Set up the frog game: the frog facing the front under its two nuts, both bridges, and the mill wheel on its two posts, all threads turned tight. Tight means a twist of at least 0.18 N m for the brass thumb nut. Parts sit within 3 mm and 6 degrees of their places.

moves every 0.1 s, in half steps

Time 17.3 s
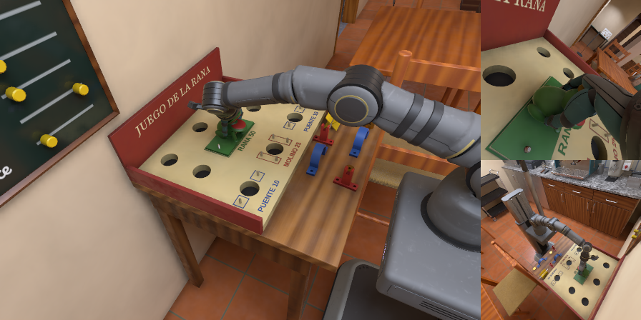C545 R481639427486599509546499589048t512508605i517570605m503565606e546575364

R502500500t500499500i500502500m500502500
R502494500t500498500i500502500m500502500
R504474498t500495500i500506500m500507500
R510448497t500491500i500511500m500512500
R516414495500498500500t500490499i500511500m500514499e526440498
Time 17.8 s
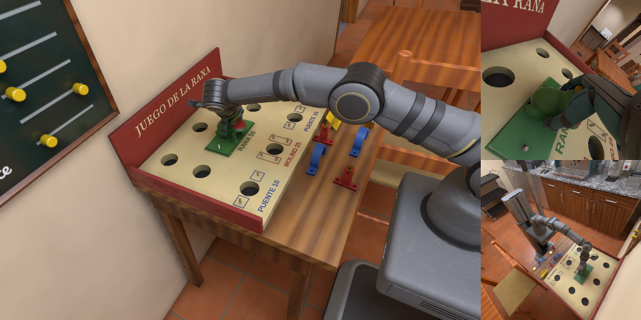C545 R482636427486599508546499589059t512503605i517577605m503572606e547573364

R525394492t501494500i501507500
R540392493500494500500i501501500
R554404496500488498500m501501500
R570428499500482498500i500498500
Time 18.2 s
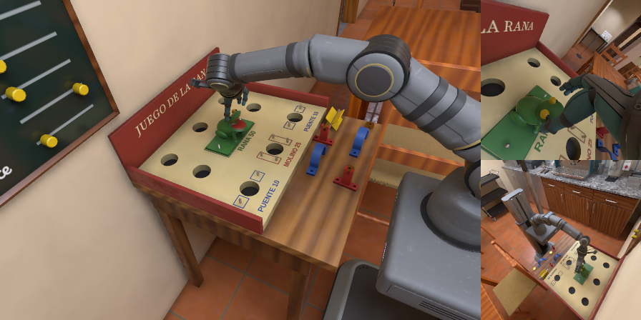C545 R487620426486599508544499590073t513497605i518582605m503582605e553560362

R587450503500478496500
R605476508500472494500
R619498511500466494500
R631516512500462494500
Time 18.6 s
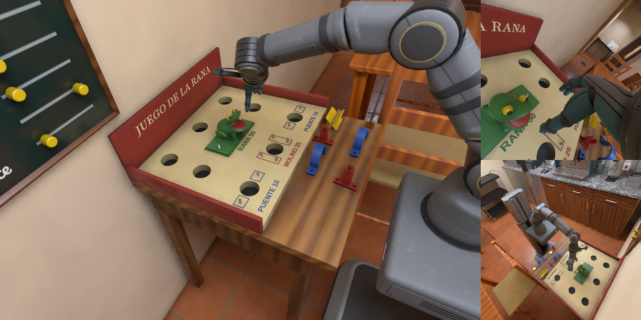C545 R501615427487599507530498595072t513497605i518581605m504582605e566545359

R637526514499460492500
R641532513499460492500
R641534513497460492500
R641536513497460492500
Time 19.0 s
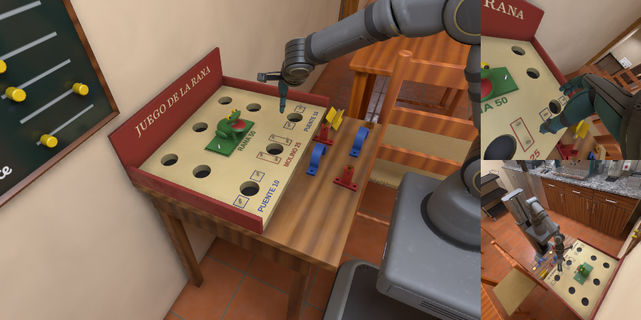C545 R523619429489599504509497600072t513497605i518581605m504582605e580536355

R641534513499458492500
R641534513499458492500
R637532514500460494500
R619528511500464494500
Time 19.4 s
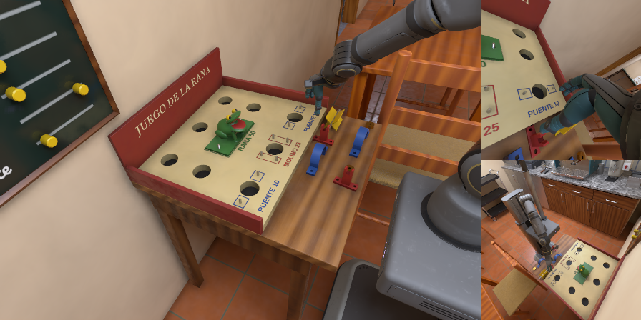C545 R545624431493600501486498599072t513497605i518581605m504582605e590532352

R599524511500470496500
R585520510500474496500
R577518510500478496500
R575518510500478494500
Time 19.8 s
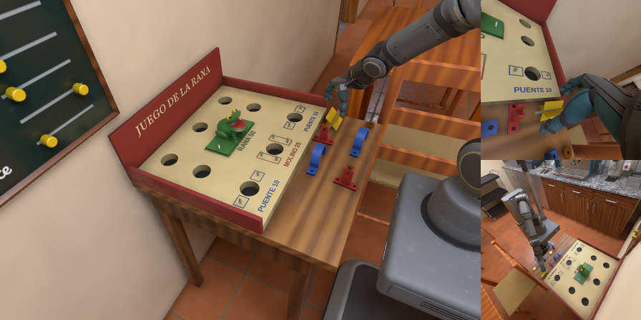C545 R560628432494600500471499596072t513497605i518581605m504582605e598531353

R573518509502478494500
R571516509502478496500
R577516510500478496500e586514520
R593522513500472496500e610526522
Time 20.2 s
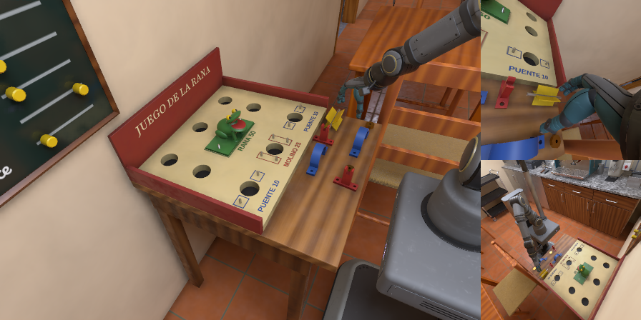C545 R572631433497600499460499592072t513497605i518581605m504582605e609532356

R605530514500468496500e626538523
R599546513502470498500
R579558510502476498500
R548564504
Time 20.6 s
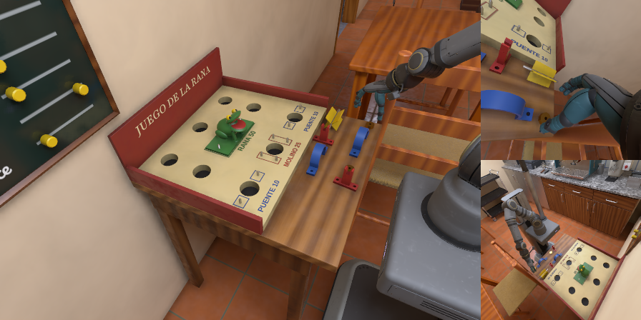C545 R587637434499600499446500584072t513497605i518581605m504582605e627539360

R524558502
R510540499
hold
hold
